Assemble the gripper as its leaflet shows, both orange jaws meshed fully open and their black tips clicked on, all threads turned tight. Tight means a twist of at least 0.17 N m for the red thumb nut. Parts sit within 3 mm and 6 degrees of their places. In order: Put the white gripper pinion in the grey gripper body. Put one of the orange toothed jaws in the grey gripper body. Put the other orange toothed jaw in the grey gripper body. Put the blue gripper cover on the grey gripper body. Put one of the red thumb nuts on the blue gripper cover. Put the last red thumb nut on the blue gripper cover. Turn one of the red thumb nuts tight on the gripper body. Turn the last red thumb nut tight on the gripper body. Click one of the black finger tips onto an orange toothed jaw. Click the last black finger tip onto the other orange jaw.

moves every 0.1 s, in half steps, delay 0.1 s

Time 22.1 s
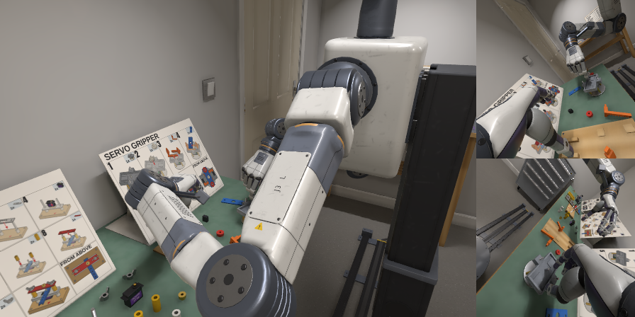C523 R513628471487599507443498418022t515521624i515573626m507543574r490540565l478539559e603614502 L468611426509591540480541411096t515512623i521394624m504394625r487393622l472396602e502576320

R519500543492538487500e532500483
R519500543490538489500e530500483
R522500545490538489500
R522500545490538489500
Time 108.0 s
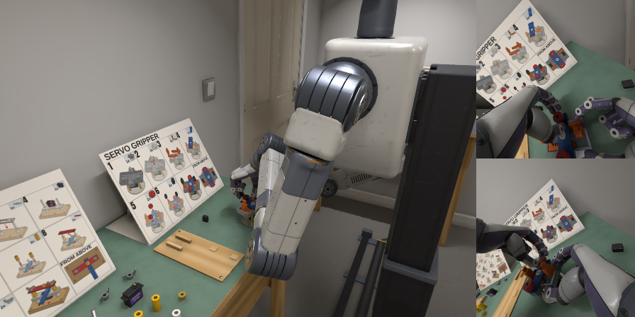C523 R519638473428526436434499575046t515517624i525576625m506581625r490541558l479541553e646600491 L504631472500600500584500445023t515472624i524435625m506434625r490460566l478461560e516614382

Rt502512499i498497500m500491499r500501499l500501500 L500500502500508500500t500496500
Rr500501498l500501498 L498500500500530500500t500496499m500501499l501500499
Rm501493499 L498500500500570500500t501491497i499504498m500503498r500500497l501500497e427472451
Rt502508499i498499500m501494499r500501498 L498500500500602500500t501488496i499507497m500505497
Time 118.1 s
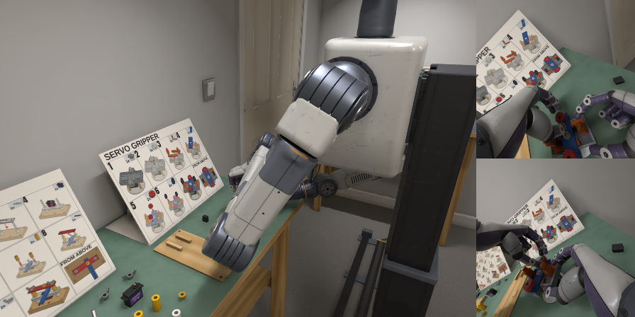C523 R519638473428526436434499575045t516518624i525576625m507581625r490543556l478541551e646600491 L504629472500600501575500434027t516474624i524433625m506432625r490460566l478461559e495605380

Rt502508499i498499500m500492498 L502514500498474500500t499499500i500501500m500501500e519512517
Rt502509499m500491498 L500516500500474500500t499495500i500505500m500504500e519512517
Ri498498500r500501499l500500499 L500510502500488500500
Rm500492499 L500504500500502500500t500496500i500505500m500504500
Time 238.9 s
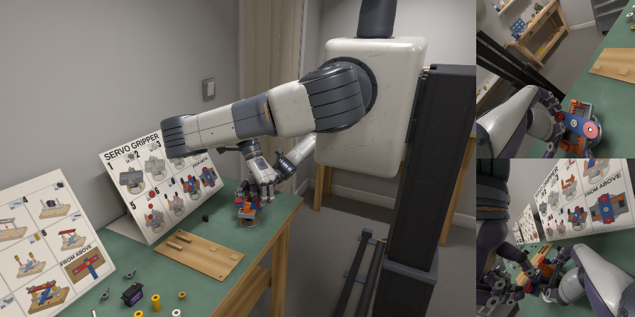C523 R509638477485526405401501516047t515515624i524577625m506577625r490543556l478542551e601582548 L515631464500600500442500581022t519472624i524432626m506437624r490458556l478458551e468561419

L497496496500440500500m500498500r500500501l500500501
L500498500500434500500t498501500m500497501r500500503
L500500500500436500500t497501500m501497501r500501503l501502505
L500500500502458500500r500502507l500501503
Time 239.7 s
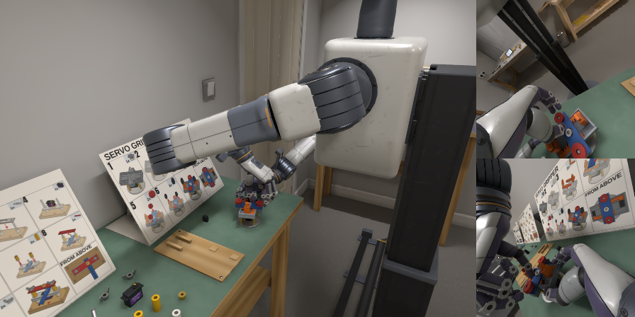C523 R509638477485526405401501516047t515515624i524577625m506577625r490543556l478542551e601582548 L515630464500600500408500540027t516474624i524432626m506432625r490459564l479462557e463563405

L502504500500492500500t499501500
L505512503500476500500i499500500l500500501
L505514503500472500500t499491501i499506500m500504501
L502508502500482500500e498502490
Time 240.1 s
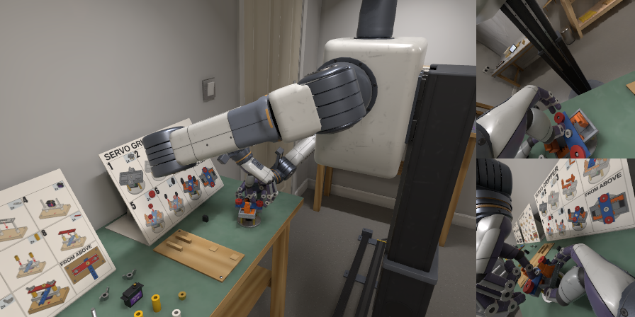C523 R509638477485526405401501516047t515515624i524577625m506577625r490543556l478542551e601582548 L516631464500600500405500531027t515474624i524432626m506433625r490460566l479461559e463564404

Lt500499500i500506500m500505500
Lt500503499i500506499m500506499
Lt501486496m500505498r500500499l500499500
Lt502473492i499508497m499508497r500500497l500499498
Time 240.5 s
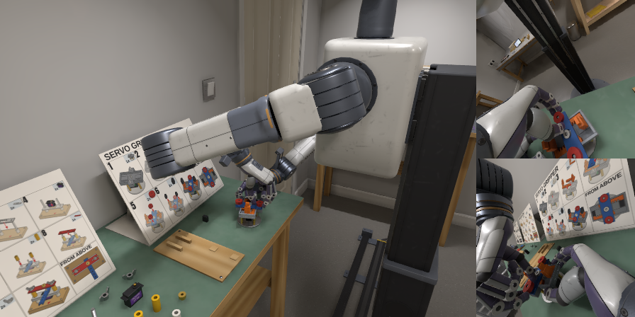C523 R509638477485526405401501516047t515515624i524577625m506577625r490543556l478542551e601582548 L516632464500600500403500526019t515473625i524439626m506439625r490460566l479461559e462564402

Lt504465487i498511496m499511495l501500497
L500500500t503468487i498513495m499512494r500500497l501499497
L500500500500520500500t502471488r500500497l501499498
L502500500500554500500t502472489i497513495r500500497l500500498
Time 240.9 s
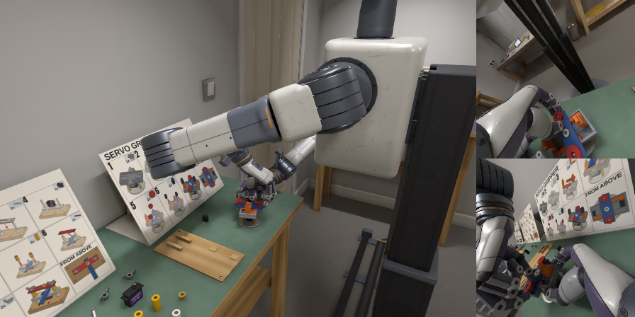C523 R509638477485526405401501516047t514515624i524577625m506577625r490543556l478542551e601582548 L515632464500600500404500527014t516467625i524439625m505438625r490460562l479460556e462564402

L502500500500584500500t501473490i497512496m500511495r500500497l500500498
L502500502498598500500t500474490m500510496r500500497l500500498e527482587
L502500502498582500500t497474490m501508497l500499498
L502500500498550500500t495475490i498514495m501506497r500499498l500499498
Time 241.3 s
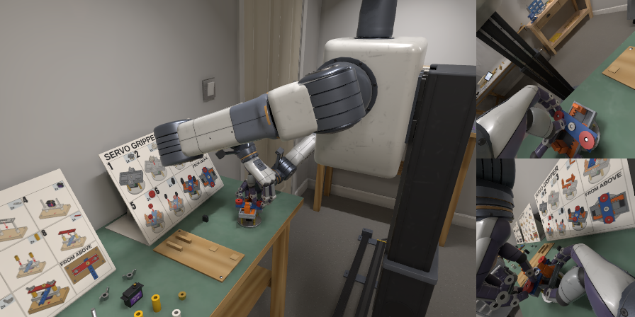C523 R509638477485526405401501516047t515515624i524577625m506577625r490543556l478542551e601582548 L516632464500600500431500572014t520468625i523437626m505441624r490460559l479460553e466563414

L499500496500522500500t496476491m500504498l500499498
L497500496500510500500t495477492m500503499r499499498
L498500498500508500500t495478492i499515495m500502499r499499499l500499499
L500500500500510500500t495478492
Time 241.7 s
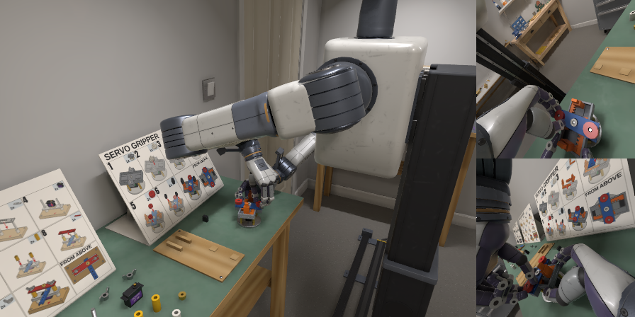C523 R509638476485526405401501516047t515515624i524577625m506577625r490543556l478542551e601582548 L516632464500600500443500582014t518467625i523436626m506442624r490459557l478459551e468561419

L500500500500510500500
L500500500500510500500t495479492i498514495r500498499
L502500500500508500500t495479492
L502500500500508500500
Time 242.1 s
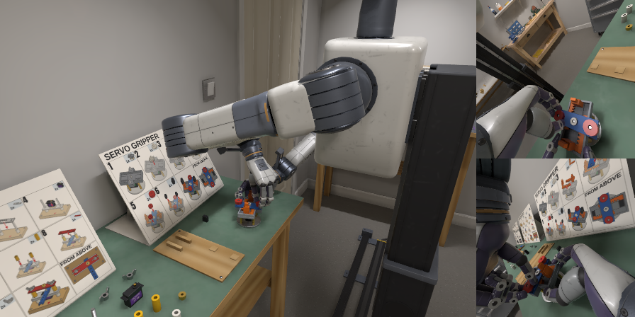C523 R509638477484526405401501516047t515515624i524577625m506577625r490543556l478542551e601582548 L515632464500600500448500586014t517467625i524436626m506441624r490457556l478458551e468561420

L502500500500508500500t495479492
Lt494478491i498515495
hold
hold
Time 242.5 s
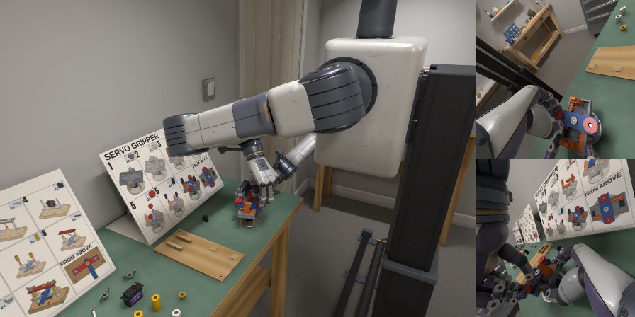C523 R509638477485526405401501516047t515515624i524577625m506576625r490543556l478542551e601582548 L516632464500600500451500587014t517467625i525436626m506441624r490457556l478458551e469561421

Rt499507500i500497500m500498500 Lt497489496i498508498m500502499
Rt500501500i500500501m500501500 Lt501500500i499500500m500501500
Rt500498500i500502500m500502500 Lt501502500i499498500m500498500
Rt500496500i500504500m500504500 Lt500504500i500496500m500495500
Rt500490500i500511500m500511500r500499502l500499501 Lt499507499i500492499m500491500r500501502l500501501
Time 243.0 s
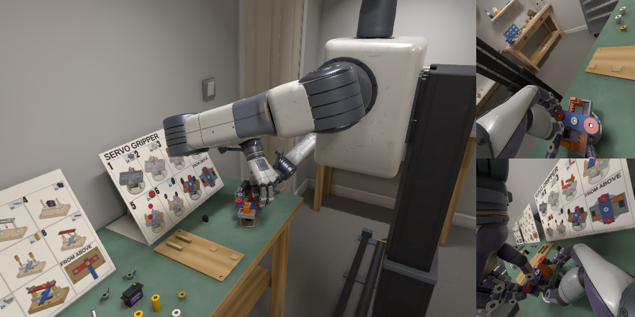C523 R509638477485526405401501516051t515512625i524579625m506578625r490543556l478542551e601582548 L516632464500600500452500587018t518470625i524435626m506440624r490457556l478458551e469561421

Rt500489499i500512500m500513500r500500504l501498505 Lt498507500i500495500m501491501r500504504l501503503
Rt500492500r500498505l500499503 Lt498504500i499499500m501495501r500501505l500501504
Rt500497500r500500504l501498503 Lr500501503l500501503
Rr500500502l501498503 Lr500499504l500499504
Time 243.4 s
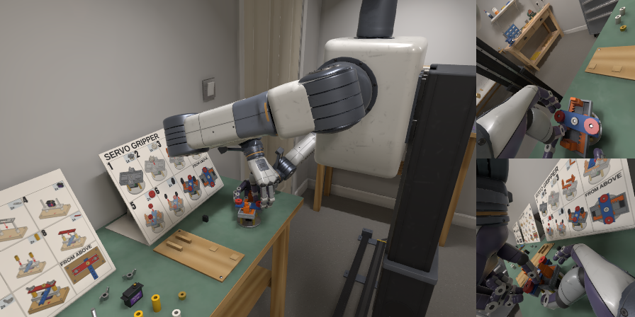C523 R509638477485526405401501516074t515501624i524591625m506591625r490542561l478540555e601582548 L516632464500600500452500588032t516477625i524430626m506431625r490459560l478460554e469561421

Rt500501500r500500502 Lt499499500l501501504
Rr500500502l500500502 Lr500499503l501501504
Lr500500502
R500500500502504502500r500499502l500500501
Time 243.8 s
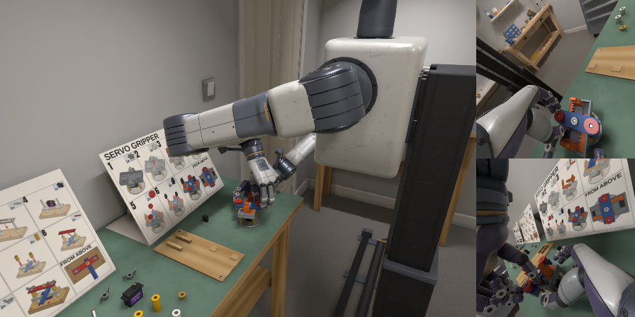C523 R509638477485526405401501516074t515502624i524591625m506592625r490542564l479539558e601582548 L516632464500600500452500588030t515476625i523430626m506431625r490458564l479461559e469561421

R502498498503510504500l500500501 Lr500501501
R504498499505512503500l500500501 L500490500r500501501
R504498499r500499501 L500470500
L500454500
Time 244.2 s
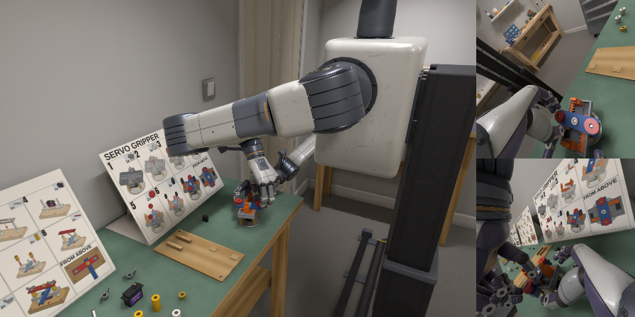C523 R509638477479528406402499521074t515502624i524591625m506592625r490541565l479539559e604583546 L516631464500600500452500588030t515476625i523430626m506431625r490459565l479461560e469561421

L500446500e488468500
R501492508 L500456500
R505476519
R508462533 L500494500
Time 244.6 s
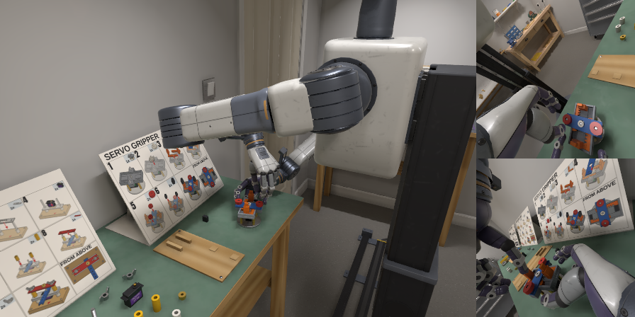C523 R509637478479528406402499522074t515502624i524591625m506592625r490540566l479539559e605583547 L516621464500600500452500588030t515476625i523430626m506431625r490459566l479461560e467556421

R509454541
R509452543
R509452541
R507464531
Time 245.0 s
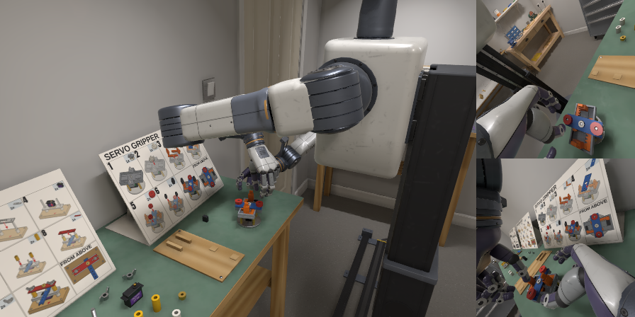C523 R511628485479528406402499522074t515502624i524591625m506592625r490540566l479539559e608575551 L516621464500600500452500588030t515476625i523430626m506431625r490459566l479461560e467555421

R505482515
hold
hold
hold
R493500497512492498500t500511500i500488500m500488500 L495498497500486500500
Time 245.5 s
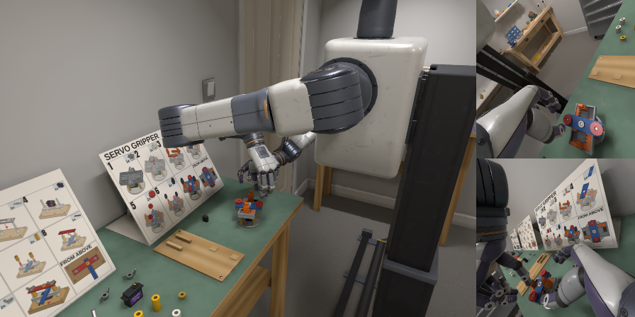C523 R512624488479528406402499522074t515502624i524591625m506592625r490540566l479539559e610570554 L516621464500600500452500588030t515476625i523430626m506431625r490459566l479461560e467555421

R487498494526484496500 L488498492500470500500
R480496491534478494500t500511500i500488500m500488500 L482496487498460498500
R480498489534478494500t500510500i500488500m500488500 L477496484498460498500
R478498488534478496500t500510500i500488500m500489500 L475496482500460498500
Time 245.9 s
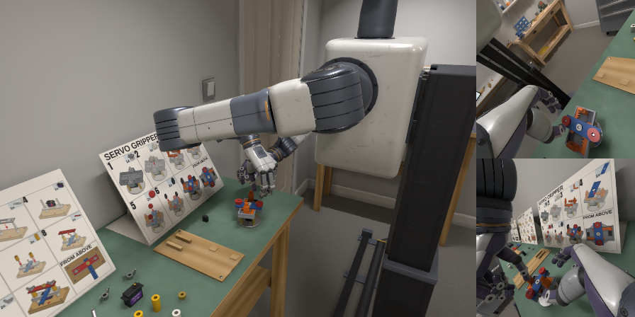C523 R510625487488541409401499513052t515513625i524579625m506580625r490540566l479539559e603565557 L514621463500600499438500579030t515476625i523430626m506431625r490459566l479461560e464556416

R477498486534480498500t500509500i500495500m500490500 L472496480500462498500e478496443
R475498484533480501500t500509500i500495500m501496500 L470494479498462498500e480494442
R473498482533480501500t500504500m501497500 L466492477498462498500e482494438
R469500483533478501500t500500499i500499500m501500500 L466492477499460496500e483496434
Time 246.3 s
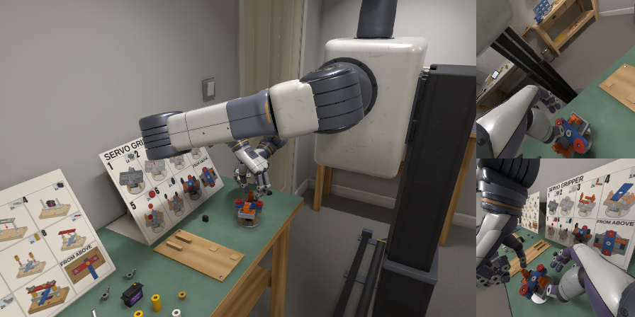C523 R506625485500560420400499499029t515524625i524569625m506568625r490540566l479539559e589554561 L509620459501600499420502560030t515476625i523430626m506431625r490459566l479461560e460556405

R468500481531478503500t500506498i500497499m500496499r500500499 L465494475499460496500
R468500481531478503500t500501500i500499500m499500500r499500500 L465494475499462496500
R470498481529478505500t500506499i500497499m499498499r500500499 L465494475499462496500
R470498481529480505500t501510498i499495499m500496499r500500497l501501498 L468492477499462496500
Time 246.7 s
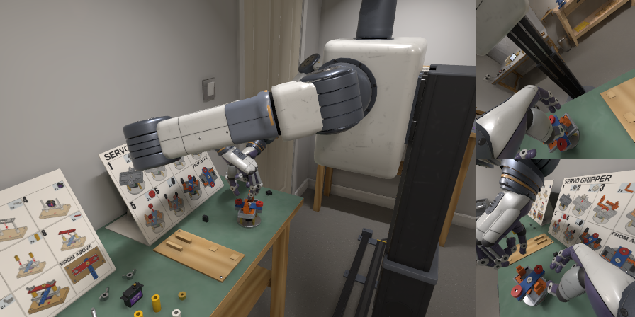C523 R500626482510575435401499484022t515528624i524565625m506565625r490540566l479539559e570542559 L502618454504600498407504536030t515476625i523430626m506431625r490459566l479461560e457555392

R470500481528480508500t500499501i500501501m500501501r500500501l500500501 L466492477499460494500
R468500481528480508500i500503501l500500501 L465494475499460494500
R470500481528478508500m500503501r500500502 L463494476499462494500e501490433
R470498479526478510500 L465494475499462494500
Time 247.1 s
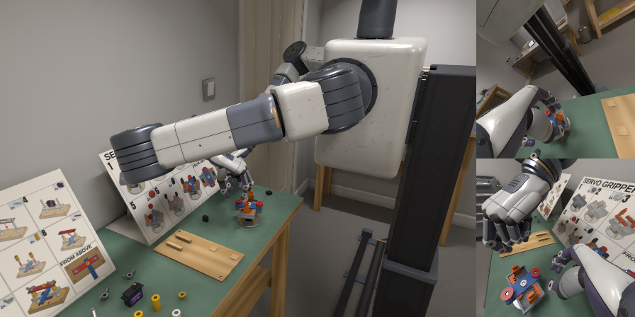C523 R495626479514587452405499470020t515530624i523565626m506566625r490540566l479539559e554530553 L495617450508600499401508510030t515476625i523430626m506431625r490459566l479461560e457555378

R472500478524478510500t500499500 L465492475501462494500
R472502480524480510500 L467494475501462494500
R472500480524480510500 L465492475501460494500
R470500479522478512500 L463494474503460493500
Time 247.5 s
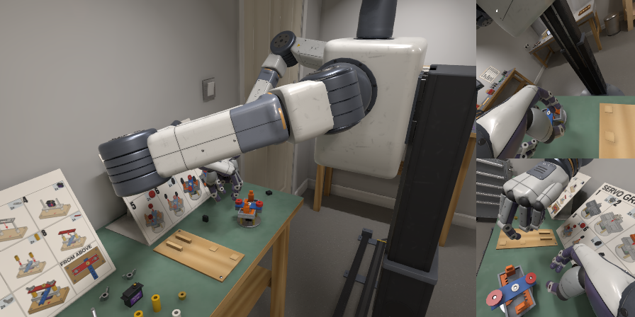C523 R489627476514594470410500456024t515528625i523566625m506566625r490540566l478539560e541522543 L489616445512599502402512484030t515476625i523430626m506431625r490459566l479461560e458553366

R472502478520478513500 L465494473503460493500
R472504480520478513500 L465494475503462493500
R473504482518480513500 L467494475503462493500e521486442
R473504482518480513500 L465494475505462491500
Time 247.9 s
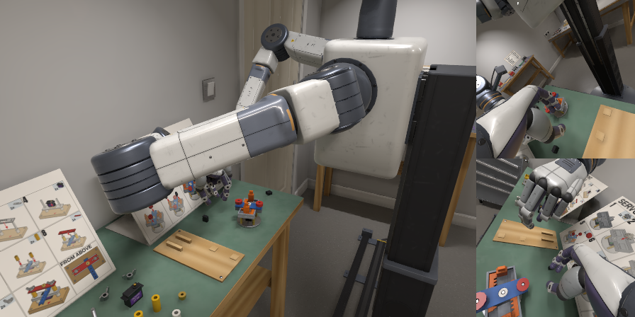C523 R483627472509599486417500444024t515528625i523566625m506566625r490540566l478539560e532516532 L482614440515599507410517459030t515476625i523430626m506431625r490459566l479461560e461552353

R475506482516480513500 L465494473505460493500
R475508482517478515500 L465494473507460493500
R477508482515478516500 L467494473507462493500
R477508484515478516500 L469492475507462493500
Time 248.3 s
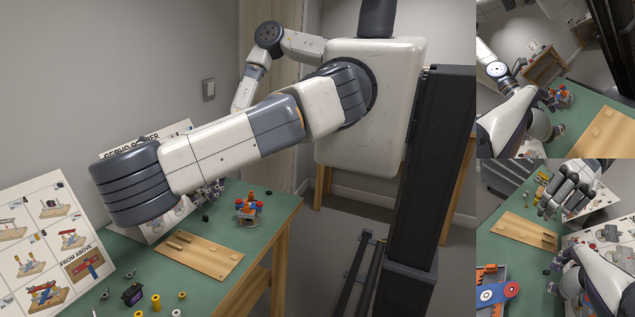C523 R478628470501600498426500433024t515528625i523566625m506566625r490540566l478539560e526514524 L475613436518597515426523437030t515476625i523431626m506431625r490459566l479461560e466550341

R481512485514480514500 L472494476509460492500
R484514488512480514500 L474494478509460494500
R486514488512480514500 L474496480509462494500
R488516492511478514500e496518499 L477496482509462494500
